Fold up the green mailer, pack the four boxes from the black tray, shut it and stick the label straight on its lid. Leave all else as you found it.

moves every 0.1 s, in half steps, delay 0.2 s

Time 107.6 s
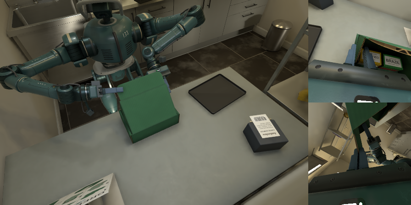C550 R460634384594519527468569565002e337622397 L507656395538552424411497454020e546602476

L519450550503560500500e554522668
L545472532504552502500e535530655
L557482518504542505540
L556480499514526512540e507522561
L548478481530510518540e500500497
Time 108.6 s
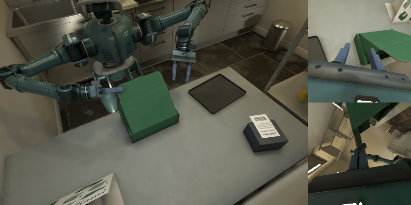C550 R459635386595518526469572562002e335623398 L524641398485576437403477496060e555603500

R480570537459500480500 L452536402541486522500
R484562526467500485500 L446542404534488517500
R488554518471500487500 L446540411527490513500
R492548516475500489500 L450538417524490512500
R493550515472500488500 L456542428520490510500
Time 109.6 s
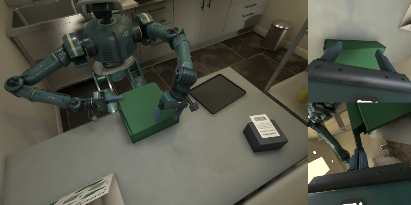C550 R453664398598502520496599509002e328646405 L502662358465592483417461460089e516618442

R501500502480500492500 L492554523
R503482498472498488500 L493524517
R504466492464498484500 L497508507
R509456486460500482500
R512450479460500479500 L500500500
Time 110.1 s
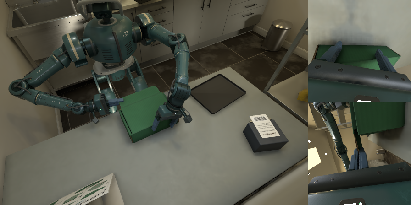C550 R453664397598496521507599485002e328649406 L500677362465592483417461460089e524621446

R515450469458502479500
R517456466456502477500e522508482
R518464463455502478500e526512481
R517472466455500478500e529518482
R513486471458500479500
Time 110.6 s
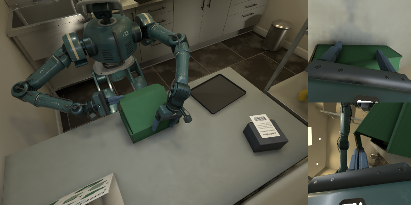C550 R456654391596487523523586454002e333651402 L500678362465592483417461459089e524621446

R511496477458502479500
R507502485469502485500
hold
R502500499
hold
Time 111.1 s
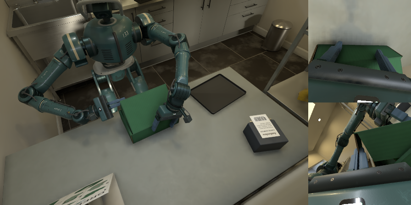C550 R459651385594480529535562430002e338657400 L500678362465592483417461459089e524621446

R500498500501500502500
R498492504519500509500
R496484508538502519528
R496486508534502517500
R498494504516500508500
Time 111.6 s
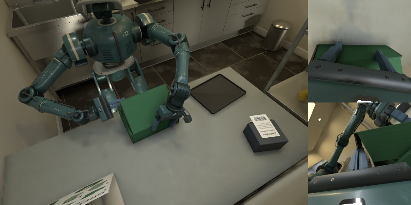C550 R459650385595482527532570436002e336654400 L500678362465592483417461459089e524621446

R500502500504500502500
hold
hold
R500500500500500500500
R500494503519500509500
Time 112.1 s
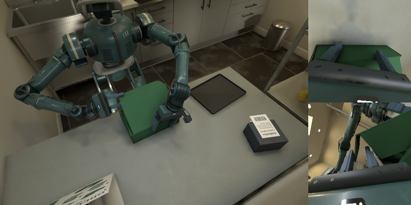C550 R459649386596484524527579445030e335652400 L500678362465592483417461459089e524621446

R496484505541500520500
R496480508553500526500
R493480507553500526518
R464480498540498525500
R432478485520494525500
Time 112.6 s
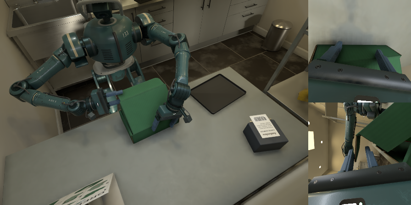C550 R458645388598493521512596474031e332644401 L500678362465592483417461460089e524621446

R443476479489486525500
R483476483462478530500e514458482
R511476487447472533500e541456461 Le499498498
R514474485443470531500e554452456
R513474483443470531500
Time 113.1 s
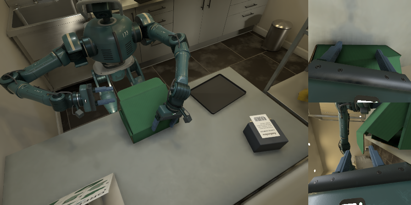C550 R450638384591526533491589455048e331632401 L500678362465592483417461460089e524621446

R513474483443470531500
R516474484443470531500
R516476484443470531500
R519478486443470531500
R523482491445472530500
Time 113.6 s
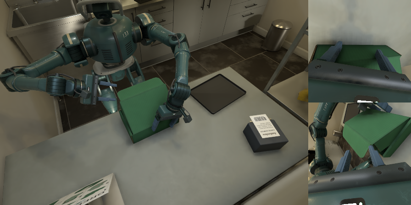C550 R453632380571563532489555417048e347619391 L500677362465592483417461460089e524621446

R528486495445472530500
R532490497443470531500
R540496504443470531500e577434504
R547500511443472531500
R553504516443472531500
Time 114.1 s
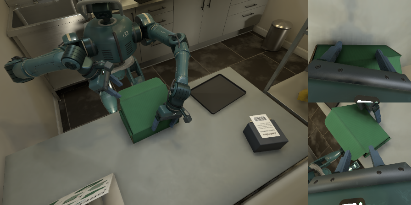C550 R461629378543590508505506400048e366603389 L500677362465592483417461460089e524621446

R558508520443470531500
R561506520445470530500
R560504521445472530500
R542502514462480520500
R516502506484492509500
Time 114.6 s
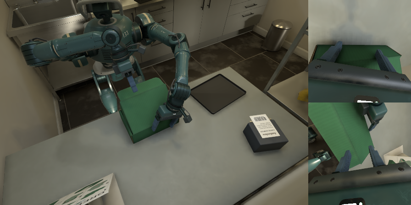C550 R477631384519591464538460417048e389590395 L500677362465592483417461460089e524621446

hold
hold
R494522519 L501498502498498501500
R485546538502500499500 L504498502
R481556546
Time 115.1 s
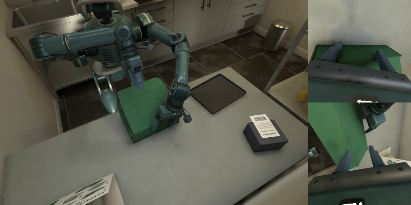C550 R477634387518591462540458419048e392589396 L500677362465592482418461459089e524621446

R482554540502498499500
R489548523e494506495
R500540503
R506536491
R508536484
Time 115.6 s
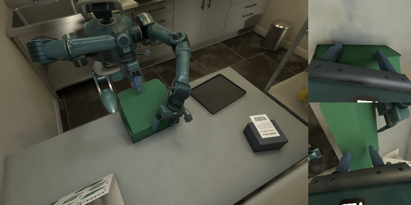C550 R474645393519591462540458419048e390591394 L501677362465592482418461459089e525620446

R510538480
R511538477
R513530473 L498502501501500502500
R513520471
R510514476
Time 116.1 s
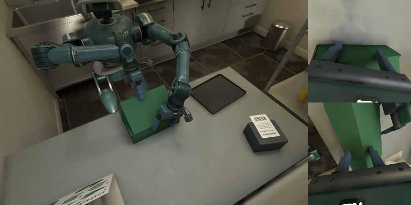C550 R477654389519591463541459419049e392596392 L501677362465592482418460459089e525620446

R505512486
R500518497
R498526504
R496530505
R496530505
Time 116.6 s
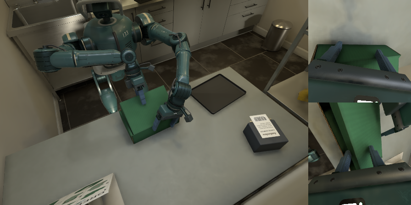C550 R477659387519591463541459419049e393598391 L501677362465592482418460459089e525621446

R496530508
R496528508503502500506
R494520509520502510500
R492510513537500518518
R492504516544500520500
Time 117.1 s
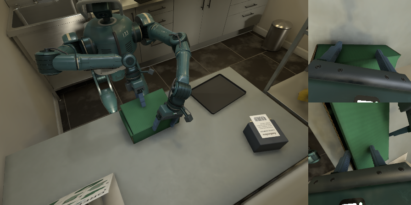C550 R476665390515594470542467416061e394601390 L501677362464592482418460459089e525621446

R492506516540500518511
R493514515529500513500
R497522510516500508500
R497524507
R498520504
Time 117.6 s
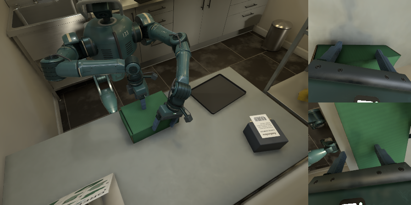C550 R475668393503600495544494411077e397607388 L500677362464592483418460459089e525621446

R498518501
R500516500503500500500
hold
R500510500
hold
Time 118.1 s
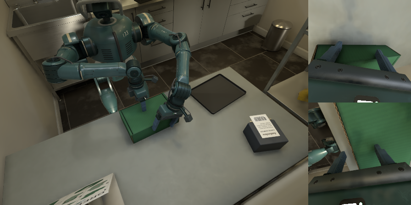C550 R475670393503600495544494411076e397608387 L500677362464592482418460459089e525621446

hold
R498494501 L527456490500500500460
R496476498503500500460e496484505 L554412486500500500460
R485456486500500497460 L565386498498496501460
R470446472498500494460 L559394517494494505460
R453454455499500491460 L569418527481484511461
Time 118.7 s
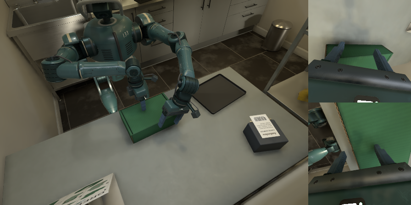C550 R473666392504600495544494411067e395605388 L509663361464592482418460458069e522616445

R442466440496502488460 L577446531471474518500e610470598
R431472431495502486460 L589464535463466527500e619492624
R422470423494500485460 L600476539453458534500
R415468416494500485500 L614486541446452539500
R413466417494502485500 L623496537443450541500
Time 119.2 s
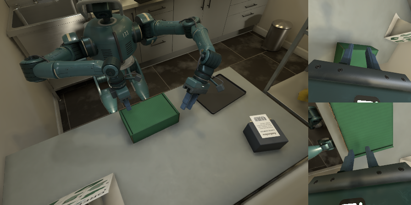C550 R455655373517598491542485411017e373606387 L534648370458570442444430456030e548612472

R412466415496502484500 L625506526442448539500
R413466413496502484500e419518521 L629520515442448539500
R430474430495500486500e441512520 L628532504445450537500e510606555
R464486464 L623542496450454533500e498610521
L609542493458460530500e488602501
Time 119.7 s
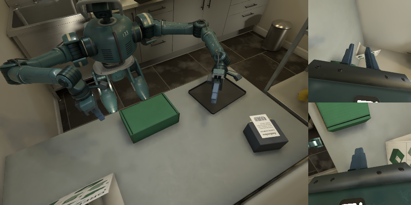C550 R436647354530595487539476411000e351610391 L563651375475522406485403481030e561635500

L566530497476476518500e488568497
R500500500 L523510498
L502498499497498500500
hold
hold
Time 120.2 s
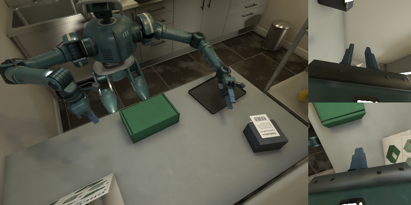C550 R434647353530594487539475411000e351611392 L578657375492500400500400500030e559650500

hold
hold
L497498500
hold
hold
hold
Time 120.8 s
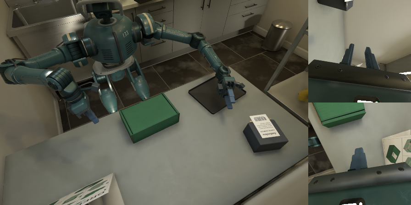C550 R434647353530594487539475411000e351611392 L577656375492500400500400500030e559650500

B500502500
B501507500
L502500499 B503514500
B504521500
B505527499
B506531499
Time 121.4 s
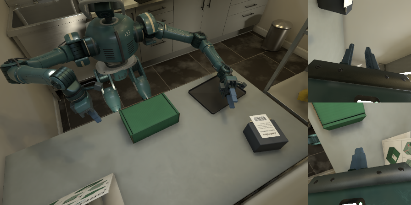C550 R441647355530594487539475411000e356611393 L584656376492500400500400500030e564650502

B507533499
B508535500
B508534499
B507532499
B506528499
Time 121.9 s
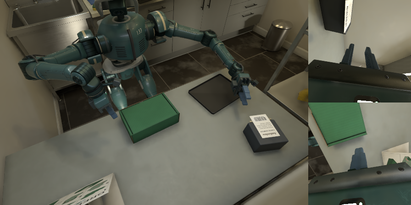C550 R458647359530595487539475411000e372611398 L601656381492500400500400500030e581650506

B504523500
B503517500
B502511500
hold
hold
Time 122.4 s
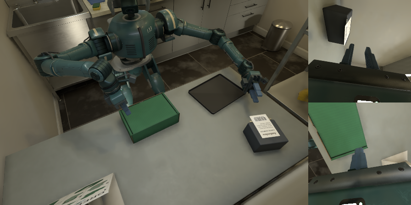C550 R467647362530595486539475411000e383611401 L610656383492500400500400500030e592650509

hold
hold
hold
R500518497500498500500 L500550490
R500534497 L500592483
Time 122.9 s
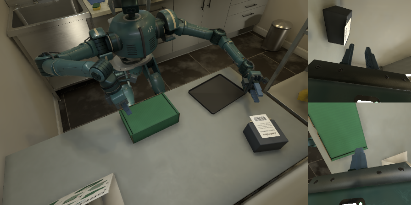C550 R467647362530594487539475411000e383611401 L610657383492500400499400500030e592650509

R502530496498498501500 L498580487
L499528496
R498498501
L500500500501500502500
hold
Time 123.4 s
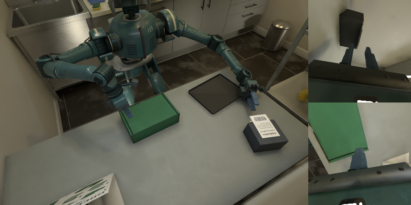C550 R467651361530594486540474412000e383612401 L610669381492500400500400500030e589658505

hold
L496498464
L494498430499500498500
L489498427
L494500450
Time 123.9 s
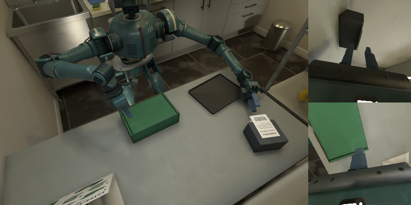C550 R467651361530594486540474412000e383612401 L610669374491500400500400500030e587658497

L498500477
hold
hold
L500498500500500500496
hold
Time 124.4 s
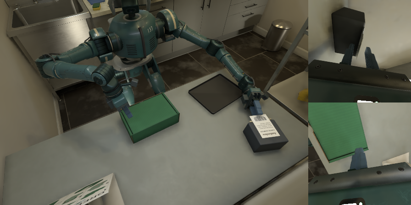C550 R467651361530594486540475412000e383612401 L609669367492500400500400500030e584658490

L500500500500500500496
L500502500500500500496
L500500500500500500496
L500500500500500500496
L500500500500500500496
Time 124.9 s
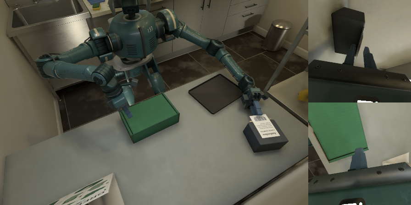C550 R467651361530594486540475412000e383612401 L609669367492500400500400500020e584657490

L500500500500500500496
L500500500500500500496
L500500500500500500496
L500500500500500500497
L500500500500500500497
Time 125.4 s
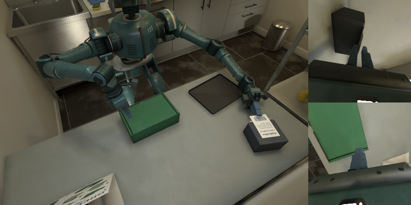C550 R467651361530594486540475412000e383612401 L609669367492500400500400500010e584657490

hold
L500500500500500500497
hold
hold
hold
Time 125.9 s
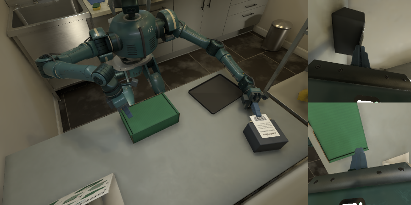C550 R467651361530594486540475412000e383612401 L609669367492500400500400500000e584657490

hold
hold
hold
L502502499
hold
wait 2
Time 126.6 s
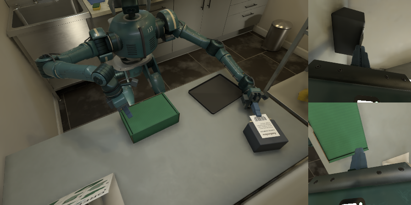C550 R467651361530594486540475412000e383612401 L609669367491500400500400500000e584658490

L500486500507500503500
L501470502512500503500
L501454504514500502500
L495446511516500501500
L473434517514498502500
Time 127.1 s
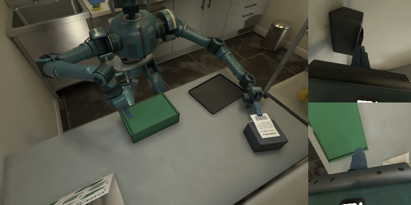C550 R467651361530594486540475412000e383612401 L609665367491505401501400495000e587650491

L442432522510496503500
L409458521506494501500
L386486516503492500500
L373500515500490500500
L370500515500490500500
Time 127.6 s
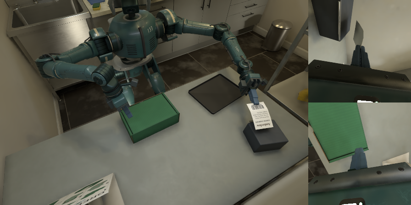C550 R467651361530594486540475412000e383612401 L595652372495514401503401486000e592633500

L373500515502492499500
L374500514503492500500
L374500514501490502500
L374500514500490500500
L374500514500490500500
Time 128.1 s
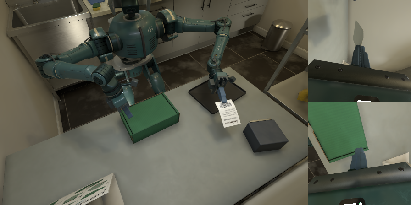C550 R467651361530595486540475412000e383612401 L561652375504515401505401485000e590628494

L374500514500490500500
L374500514501490502500
L376500516501490502500e439500408
L376500516502490499500e428498407
L376500516502490499500e409502405
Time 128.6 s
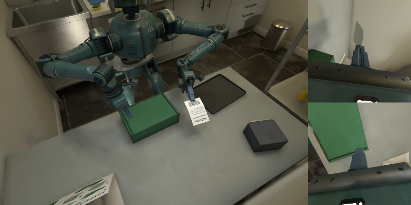C550 R467651361530595486540475412000e383612401 L528652379513516402507401485000e579629473

L377500514500490500500e399508410
L377500514500490500500e393510419
L376498516501490502500e381514428
L377504514504492502500e380516439
L398516512516494508500e399516459
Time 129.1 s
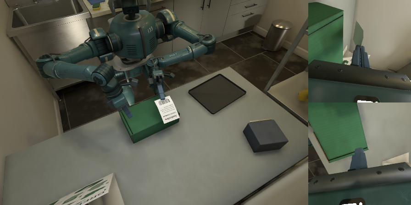C550 R467651361530595486540475412000e383612401 L492652383522517404508402485000e552631451

L427532508533494515500
L461542504545498522500
L485544503546500523500
L498532501532500517500
hold
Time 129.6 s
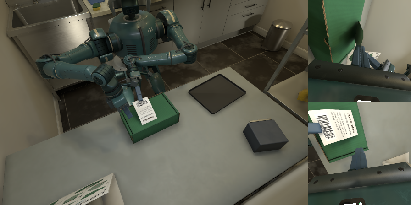C550 R467651361530594486540475412000e383613401 L475660385522547414522412458000e537637445

hold
hold
R538518519 L501500504
R574538538 L501500509500502500500
R591548548e558494478 L503504508
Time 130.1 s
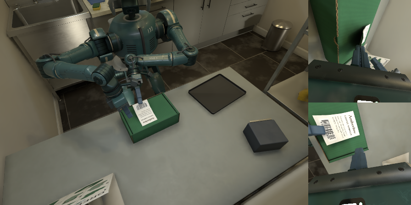C550 R468651361530594486540474412000e384613400 L475661385520552417525415453000e537638445

R582548542500502500500e558494481 L501508502
R554548527
R525552514 L500504500
R508544504
R501534502 L500500500
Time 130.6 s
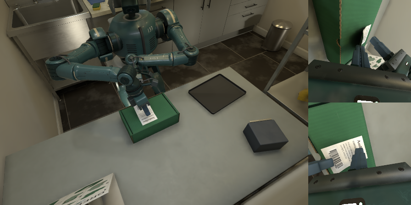C550 R486664371529595486539475411000e396614396 L476662386519552417525415453000e538639445

R500518500
hold
hold
L500500500500500500512
hold
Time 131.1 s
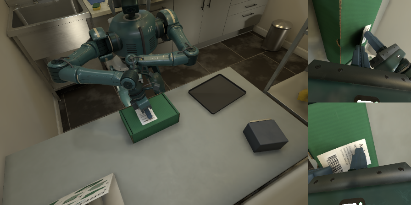C550 R487668372530594485539474412000e396615395 L476662386520552417524415453000e538639446

hold
hold
L498498504
L496490515
L494482529
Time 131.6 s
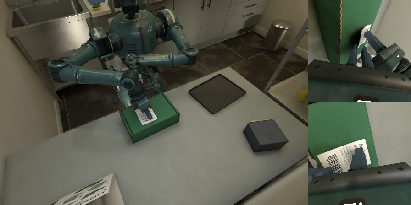C550 R487668372530594485539474412000e396615395 L475662387520552417524415453012e538639445

L495474541
L511464546500506500540
L542452548500514500540
L568446547501520502540
L578446543501522502536
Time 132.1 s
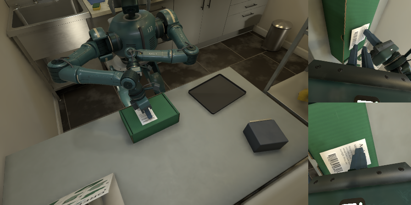C550 R487668372530594485539474412000e396615395 L476655396517552416523415452019e543636447

R500506500 L581446540500524500500
R500488500 L584444541499524498500
R500476503507498503528 L566456534499518498500
R497470507514496505500 L532478517
R484480526523496511500
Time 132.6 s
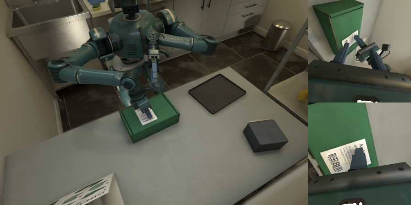C550 R487667372529595486539475411000e397614395 L496641408499551414513415449059e570633463

R469492559531494515500
R466504569527494513500 L500502500500500500500
R475520550519496509500 L500500500
R488532524509498506500e497506500
R496534508504498502500 Le501492502
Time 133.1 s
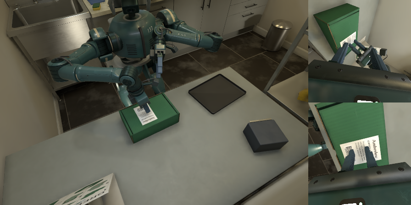C550 R481665384520598508545499411028e396614396 L498639409497551414511415449059e571633464

R498524501
hold
hold
hold
hold
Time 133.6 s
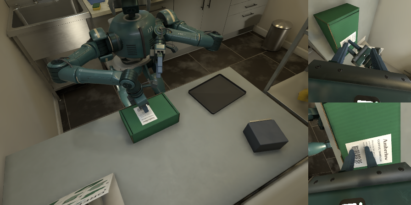C550 R480669385519598509546499411028e395615395 L498639409497551414512415449059e571632464

hold
L500502497
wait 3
R500496500
R497480500501500502540
R493456497500500500540
R479440495500500500540
R449438490500500500540
